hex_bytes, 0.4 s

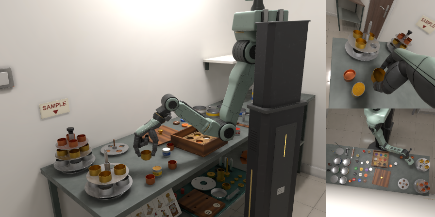R -103 557 1158, 0 99 -17, -100 0 -1, 27, tips 19 23 148, 19 86 150, 8 53 77, -14 50 69. Camera 657, -1 28 96, 100 4 0

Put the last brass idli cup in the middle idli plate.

A8EB8B75580C81079DE4F80080080080080080080080D7F480080B7F2
